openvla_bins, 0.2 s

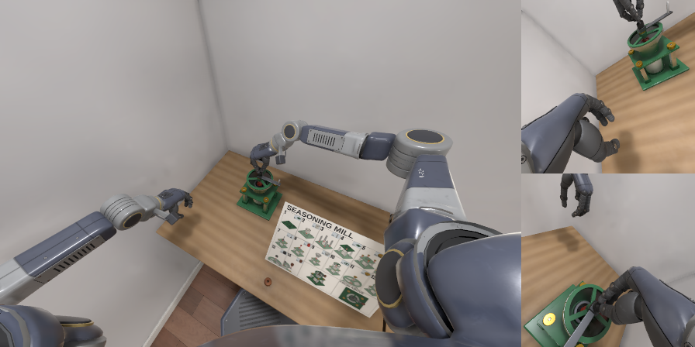R -3 -18 722, 0 62 79, -97 -19 15, 0, tips 15 40 125, 24 51 126, 7 51 126, -10 40 66, -22 40 59. L -284 136 648, 1 61 79, -28 76 -59, 30, tips 15 -24 124, 24 -69 126, 6 -70 125, -10 -40 66, -21 -39 59. Base. Camera 815, 0 -62 -79

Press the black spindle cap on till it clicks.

128 129 130 128 127 127 0 128 132 126 127 125 127 128 126 127 128 128 128 128 128 128 128 128 128 128 128 128 81 128 128 128 128 128 128 128 128 128 128 128 128 128 128 128 128 128 128
